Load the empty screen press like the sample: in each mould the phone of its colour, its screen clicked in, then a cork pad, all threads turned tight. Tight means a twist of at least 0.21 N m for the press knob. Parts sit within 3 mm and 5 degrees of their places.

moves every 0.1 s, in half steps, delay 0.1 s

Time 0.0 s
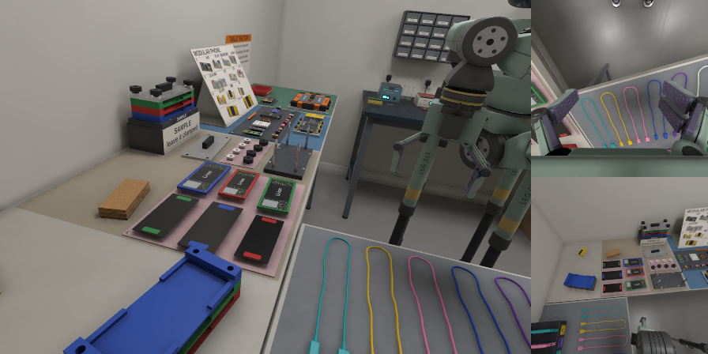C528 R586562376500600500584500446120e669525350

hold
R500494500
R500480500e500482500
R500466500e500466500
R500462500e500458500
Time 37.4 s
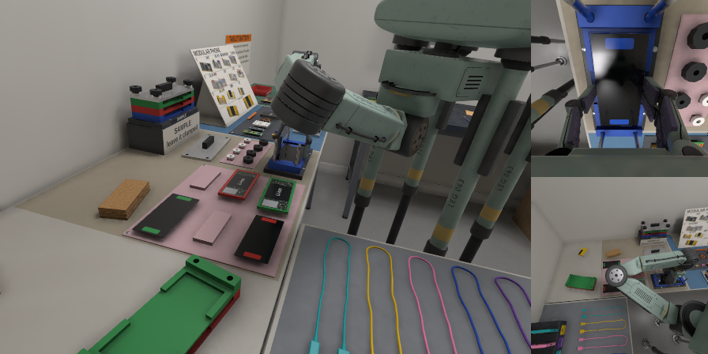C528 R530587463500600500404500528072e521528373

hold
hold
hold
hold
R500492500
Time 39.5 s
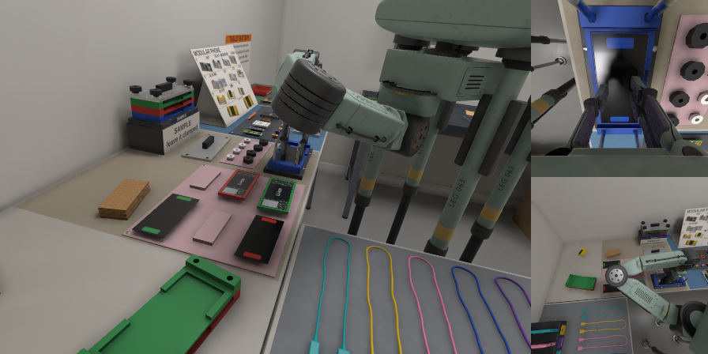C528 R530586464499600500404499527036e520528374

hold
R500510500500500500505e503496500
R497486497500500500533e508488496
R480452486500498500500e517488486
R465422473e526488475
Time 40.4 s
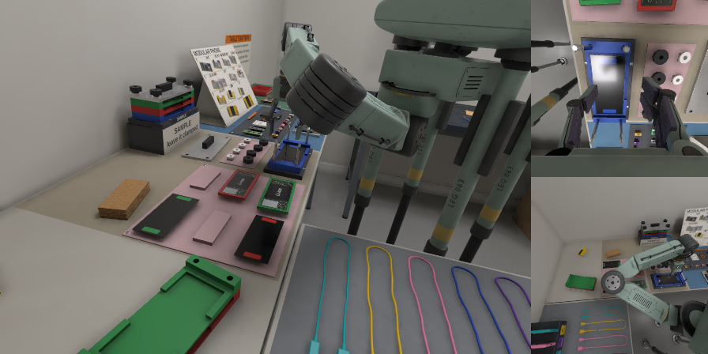C528 R518567455500600501403500525069e529526366

R417478437499494502500e533494473
R414494435500494500500e540482474
R414506435499494502500e528496479
R414514435499494502500e513514485
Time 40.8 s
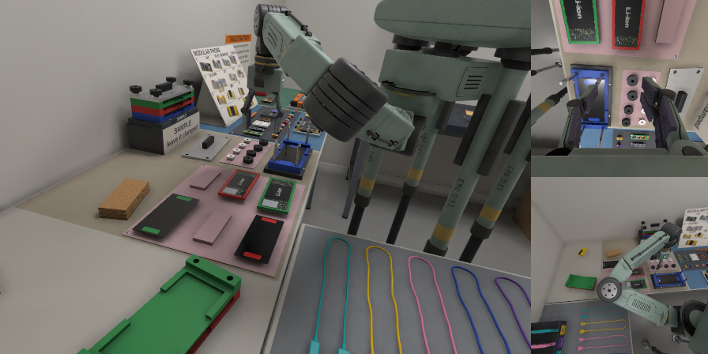C528 R500563442501600501402501520069e535525361

R412518433499494502500e506522487
R414522435499494502500e509502492
R414524435499492502500e510488498
R415522436499492502500e503494500
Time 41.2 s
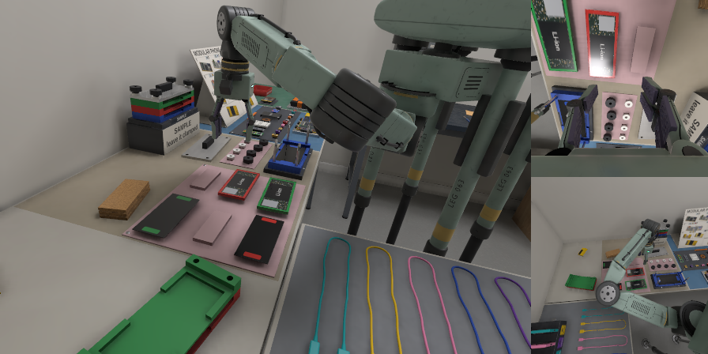C528 R482568428501600500401501516069e536526359

R415522436500494503500e490512502
R415522436500494503500e482520506
R412524433499494502500e478520510
R414524435499494502500e474516515
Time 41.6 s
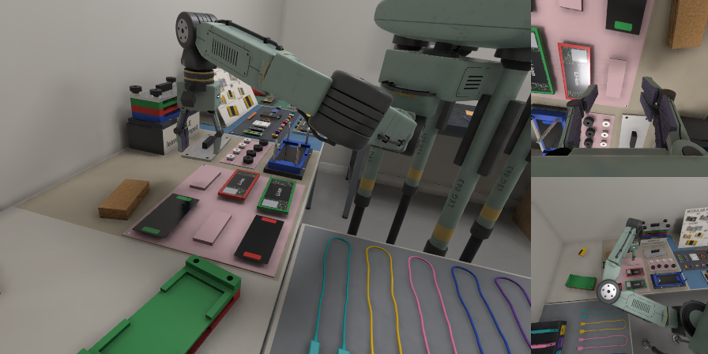C528 R464572415501600501401501511069e533530361

R414524435499494502500e470516519
R414524435499494502500e466516524
R417522437499494502500e464516530
R417522437497494503500e459512536
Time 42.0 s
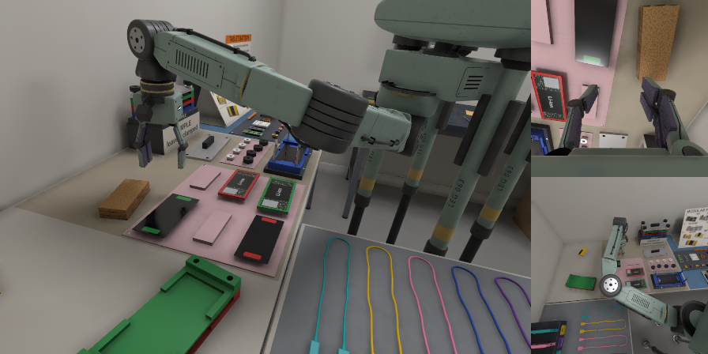C528 R446577402501600501400501507069e525533366

R431524449
R449524462497496503500
R470520480
R487514491500498503500
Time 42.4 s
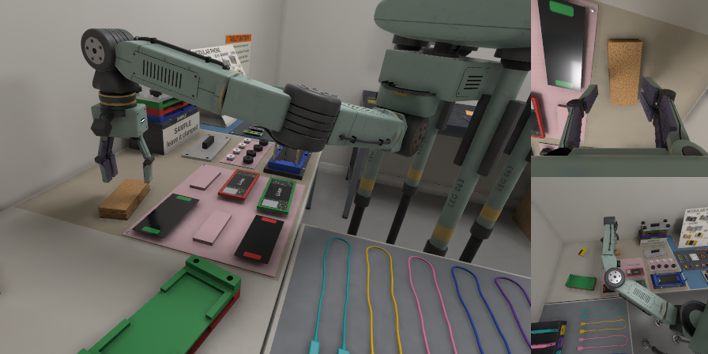C528 R433582392501600500400501504069e519536372

R496510499
R500506500
hold
hold
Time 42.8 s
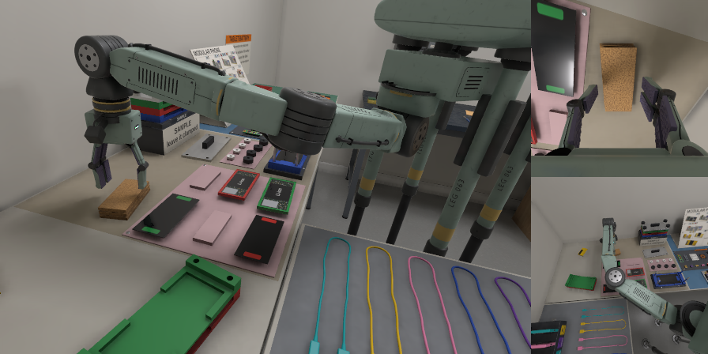C528 R433583392500600500400500503069e520537371

hold
R501512498
R501524496
R502528494
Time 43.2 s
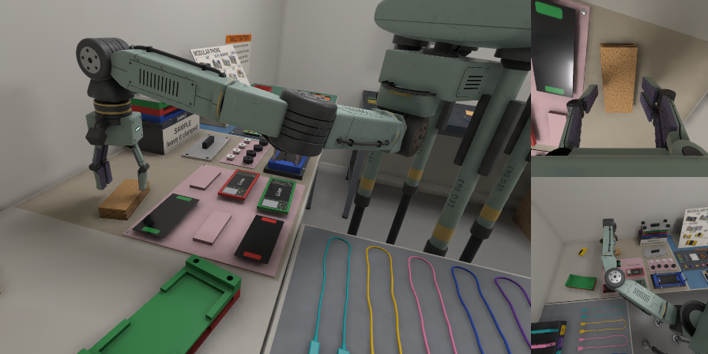C528 R433586392500600500400500504069e520538371

R503522497
R500512500500502500500
hold
hold
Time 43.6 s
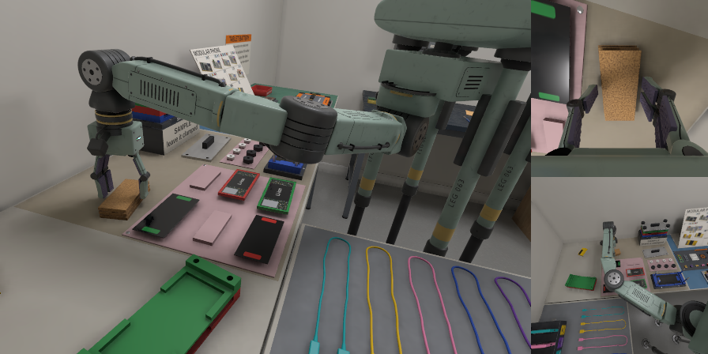C528 R433589391500600500400500504069e520540370

R502500501500500500483
hold
R500500500
hold
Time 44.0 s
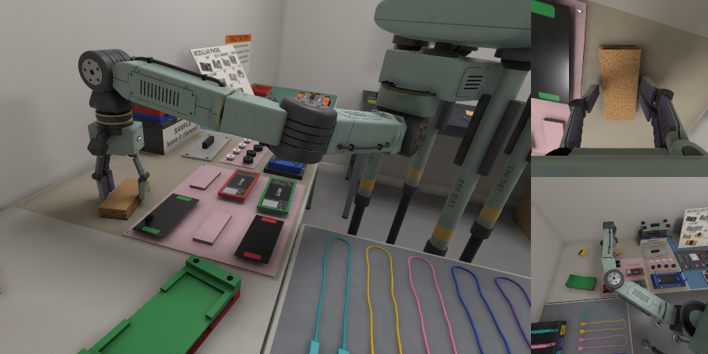C528 R433589391500600500400500504058e520540370

hold
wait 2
R500500500500500500496
hold
hold
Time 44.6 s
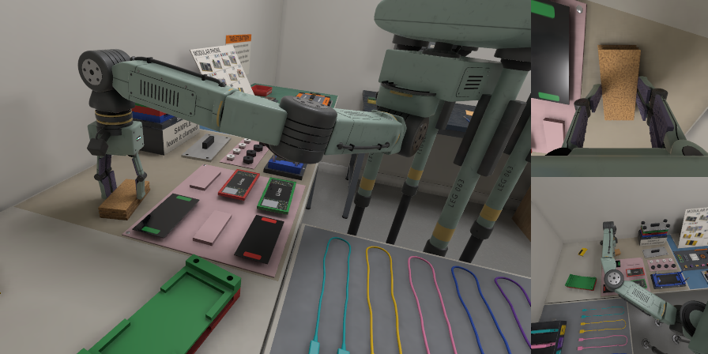C528 R433589391500600500400500504055e520540370

hold
hold
R500478500
R500452500e501470508
R502422501e497454516
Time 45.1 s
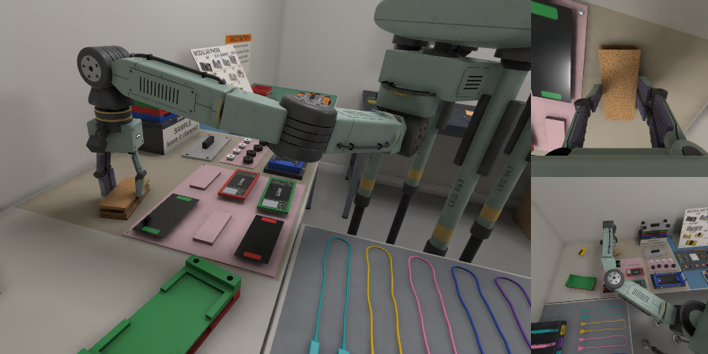C528 R433584392500600500400500504055e520537371

R509406505e503450515
R533418526500502500500e515458497
R559444545498504499500e534470476
R579470559498506499500e542482463
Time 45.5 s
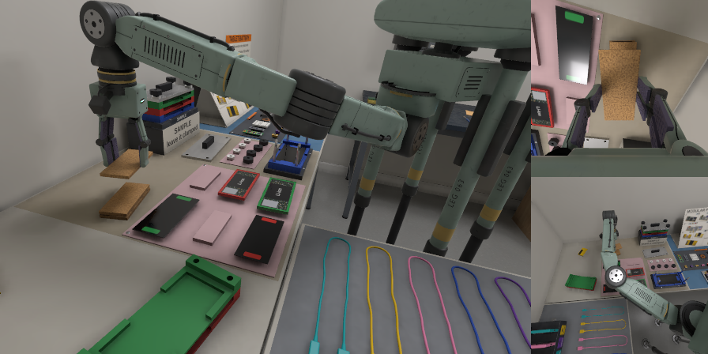C528 R439568396499600499400499506055e523529370

R586486565501506498500e542488463
R588494567503506497500e537492469
R589494568503506497500e536490473
R588494567501506498500
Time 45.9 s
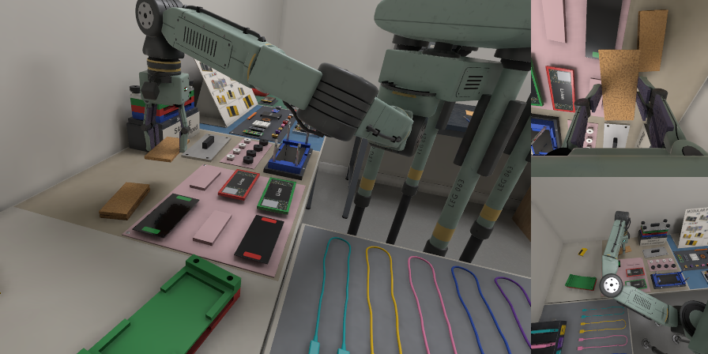C528 R458565410499600500401499510055e532526363

R588496567501506498500
R589496568501506498500e522492487
R589494568503506497500e519484493
R588492567501506498500e514486496
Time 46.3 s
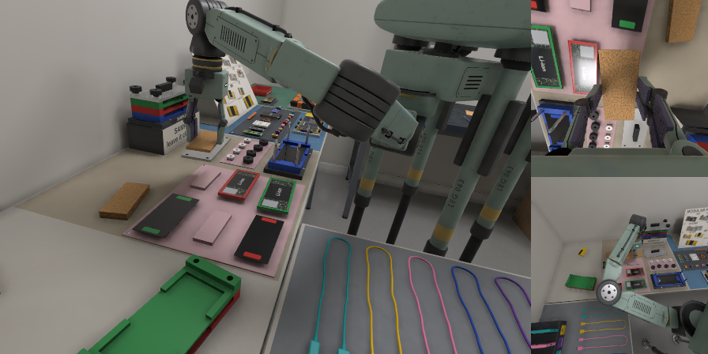C528 R477564424499600500401499515055e537523359

R588494567501506498500e507486501
R588496567500506497500e505484504
R588494567500506497500e501482508
R588496569501506498500e495482512
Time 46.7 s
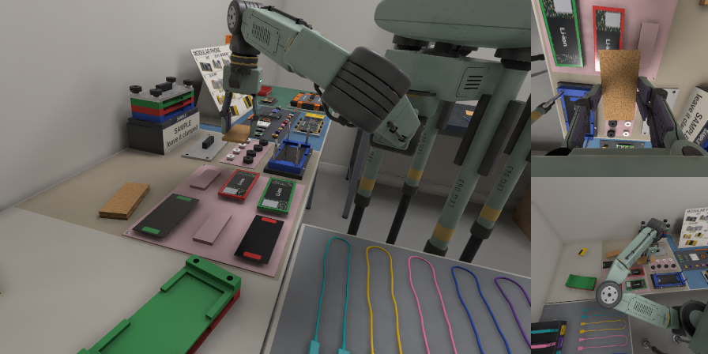C528 R495563437499600499402499519055e539520360

R588496569503506497500e493478515
R591498569503506497500e489476522
R588500567501506498500e472494526
R589506568501508498500e456506533
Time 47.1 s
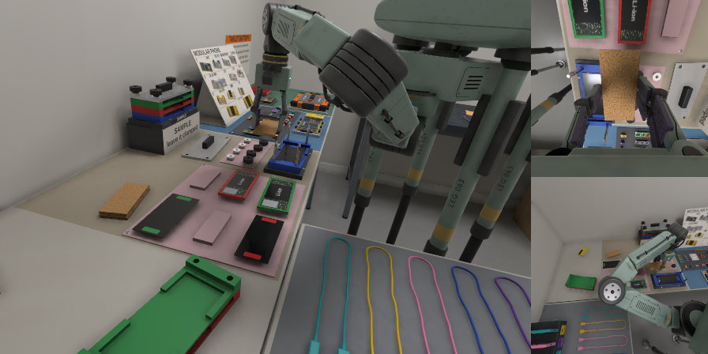C528 R514562451499600499403499523055e536515365

R583518566501506498500e453504536
R568546553501504498500e445528534
R547574537503504500500e450544525
R524584521e467542511
